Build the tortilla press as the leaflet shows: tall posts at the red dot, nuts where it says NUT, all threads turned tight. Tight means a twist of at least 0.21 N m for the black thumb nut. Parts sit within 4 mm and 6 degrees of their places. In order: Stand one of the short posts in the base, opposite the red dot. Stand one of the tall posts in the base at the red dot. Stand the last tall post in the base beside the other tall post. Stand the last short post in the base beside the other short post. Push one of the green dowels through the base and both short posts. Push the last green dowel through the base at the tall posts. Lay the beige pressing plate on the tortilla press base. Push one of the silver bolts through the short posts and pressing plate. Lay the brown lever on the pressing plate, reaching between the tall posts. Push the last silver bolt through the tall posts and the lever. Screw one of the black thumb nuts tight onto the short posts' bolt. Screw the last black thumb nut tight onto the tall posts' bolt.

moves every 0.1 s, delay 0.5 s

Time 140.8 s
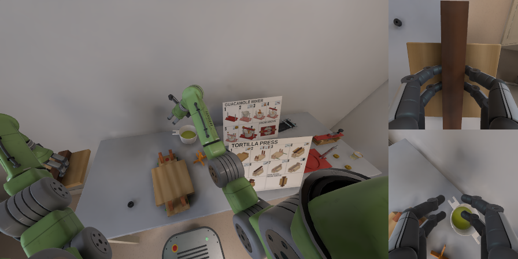C547 R472628391459582539554488583029t518477646i518523646m482523647r482477646e528606300 L349639312505599487405501468033t519524645i518475646m482475646r482525646e406592271

B487432500
B486430500
B486428500
B486428500
B486430500
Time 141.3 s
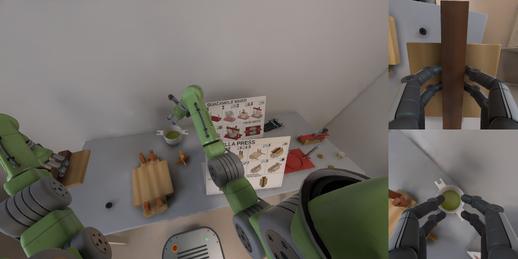C547 R471628391458582539554488583029t518477646i518523646m482523647r482477646e526606300 L349638312505599487405500468033t519524645i518475646m482475646r482525646e404592271

B487433501
B488436501
B489440500
B489444500
B490450500
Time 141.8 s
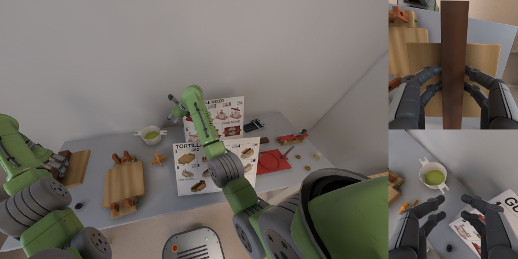C547 R470628391458582539554488583029t518477646i518523646m482523647r482477646e528606300 L348638312505599487405500468033t519524645i518475646m482475646r482525646e406592271

B492457500
Lt500475490 B494465500
B495472500
B496480500
B498489500
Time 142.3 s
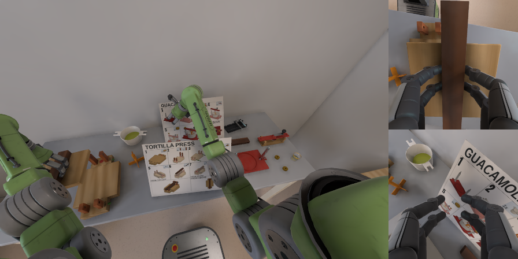C547 R470628391458582539554488583029t518477646i518523646m482523647r482477646e524606300 L348638312505599486405500468033t519524645i518475646m482475646r482525646e402592271

Li500537482m500538481r500463482
hold
hold
hold
hold
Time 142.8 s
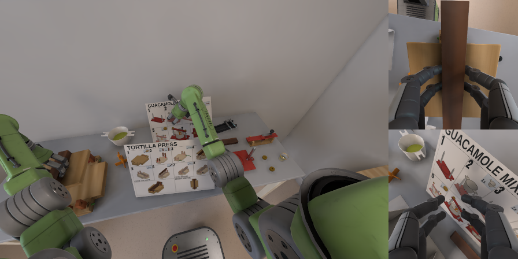C547 R470628391458582539554489583029t518477646i518523646m482523647r482477646e524606300 L348638312505599486405500468033t519524646i518475646m482475646r482525646e402592271

hold
hold
hold
hold
L501503500
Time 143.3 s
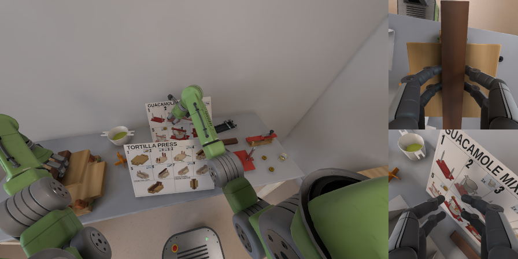C547 R471628391458582539554488583029t518477646i518523646m482523647r482477646e526606300 L348639312505599487405500468033t519524646i518475646m482475646r482525646e404592271

L501511501
L502522501
R503499499 L502530500
L502534499e502521500
L501531499501500501500
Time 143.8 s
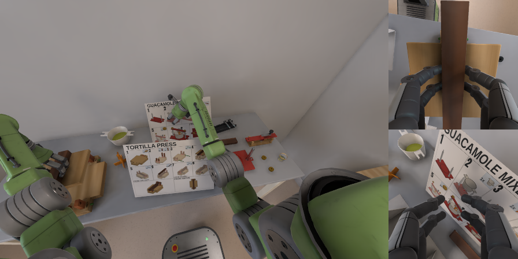C547 R470628391458582539554488583029t518477646i518523646m482523647r482477646e525606300 L348638312505599486405500468033t519524646i518475646m482475646r482525646e403592271

L502524499
L502515499
L502505499
hold
hold
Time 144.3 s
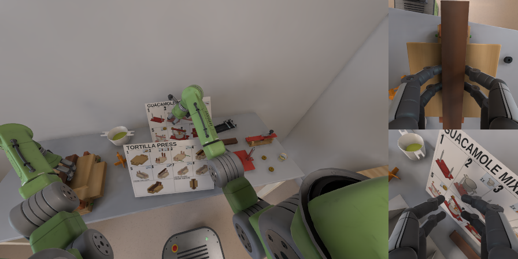C547 R471628391458582539554488583029t518477646i518523646m482523647r482477646e525606300 L348652313505599486405500468033t519524646i518475646m482475646r482525646e403601271

L503500498501500505500
L504503497501501508500
L504504498500501506500
L502502499
L502501499
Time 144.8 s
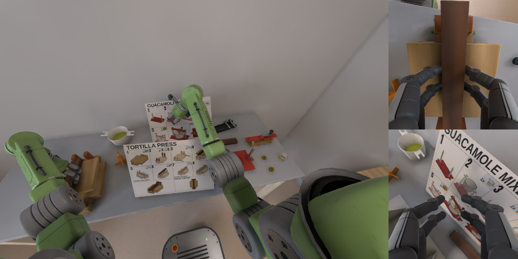C547 R471628391458582539554488583029t518477646i518523646m482523647r482477646e525606300 L348660313505599487405500468033t519524646i518475646m482475646r482525646e404606270

L502499500
L503498500
L503498499501500499500
L502498498502500498500
L500498498502500496500
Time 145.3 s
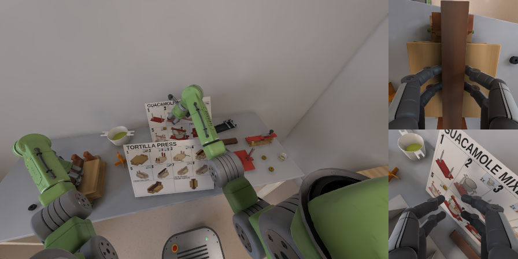C547 R470628391458582539554488583029t518477646i518523646m482523647r482477646e525606300 L348663312497599487405493469033t519524646i518475646m482475646r482525646e407611269

L500501498
L500504499501500498500
L501507499
L501507500
L502505499
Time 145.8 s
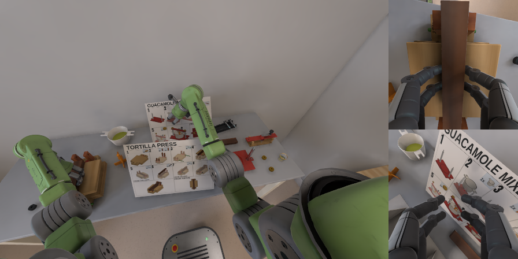C547 R471628391458582539554488583029t518477646i518523646m482523647r482477646e525606300 L349664312499599488405495469033t519524646i518475646m482475646r482525646e407611269

L502503499
hold
hold
hold
L501497499
